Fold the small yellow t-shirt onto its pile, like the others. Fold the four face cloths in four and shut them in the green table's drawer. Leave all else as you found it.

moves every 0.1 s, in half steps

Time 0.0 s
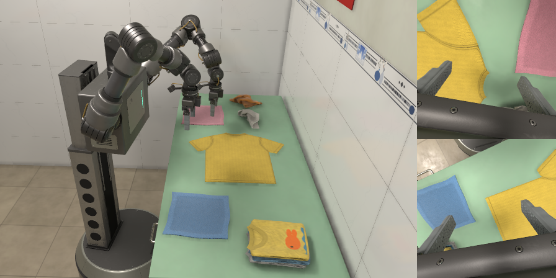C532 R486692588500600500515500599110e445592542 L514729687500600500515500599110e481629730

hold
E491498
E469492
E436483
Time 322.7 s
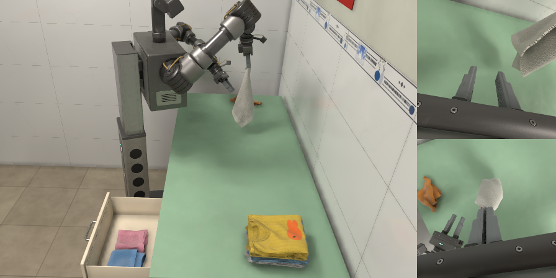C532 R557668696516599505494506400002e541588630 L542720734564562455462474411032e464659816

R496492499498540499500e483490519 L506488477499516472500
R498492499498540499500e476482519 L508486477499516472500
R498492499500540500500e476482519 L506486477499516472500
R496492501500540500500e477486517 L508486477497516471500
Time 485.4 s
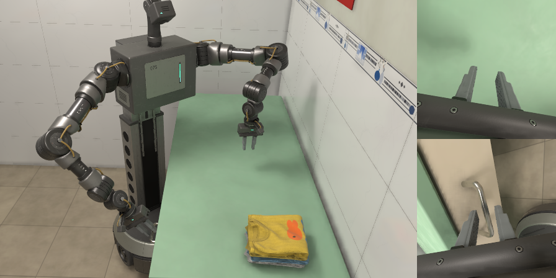C532 R450782515561579500421561500028e366679521 L555737607500600500401500483032e583639653

R446438499500500500517 L497498503500500500515
R443436500499500504500 L487488510
R449440502501500508531 L475476518500500500531
R452444502500500513500e458448510 L467468522
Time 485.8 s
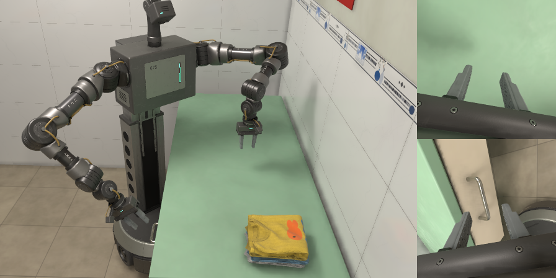C532 R440770515559581500419559500058e354670523 L552735609500600500401500483054e583637653

R452446502501500514519 L464468522500500500524
R450446500501500514500 L464470522
R450446500501500514519 L464470522500500500518
R450444500500500513500 L462468521
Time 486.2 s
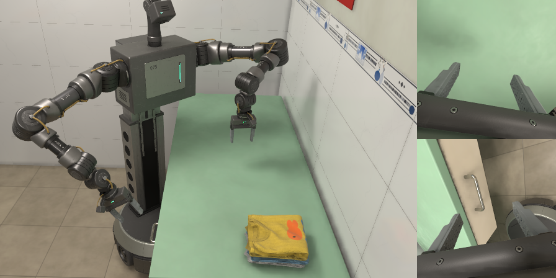C532 R432761516553585500415553501084e346661526 L546729612500600500401500483085e583633653

R450444500500500513519 L464468522500500500518
R449444499500500516500 L464468522
R453448500501498514500 L465472520
R469466500 L476480514
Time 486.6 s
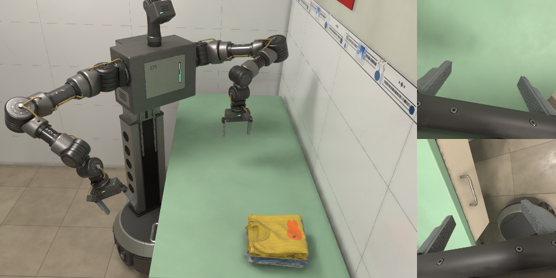C532 R422751516545589499411545501110e339656531 L540723616500600499401500483110e581628652

R487486500500500503500
hold
hold
hold
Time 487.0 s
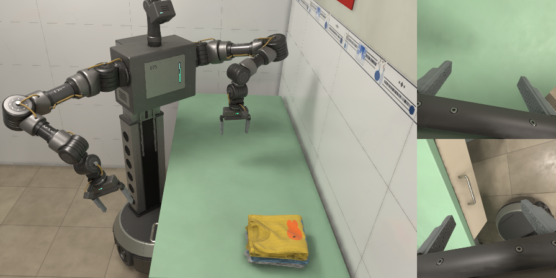C532 R419748516543590500410543501110e337655532 L537722618500600499401500483110e581627652

hold
hold
L498498499
hold
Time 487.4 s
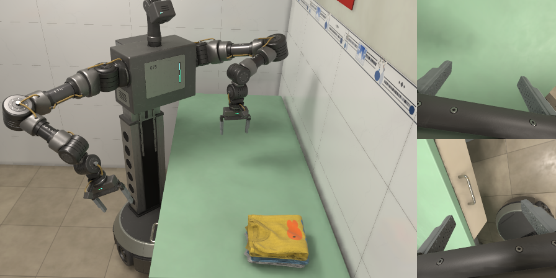C532 R419748516543590500410543501110e337655532 L537722618500600500401500483110e581627652

L498500499
hold
hold
hold
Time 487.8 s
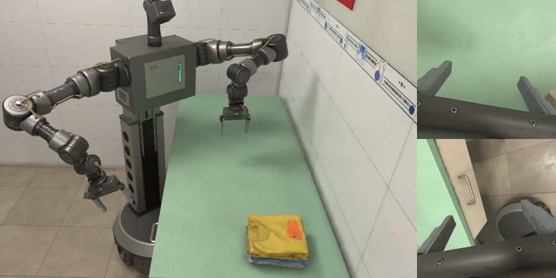C532 R419748516543590500410543501110e337655532 L537722617500600499401500483110e581627651

hold
hold
hold
hold
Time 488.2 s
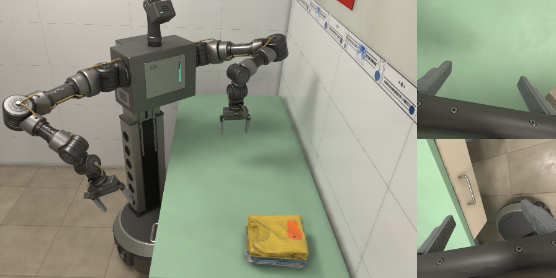C532 R419748516543590500410543501110e337655532 L537722617500600500401500483110e581627651

done
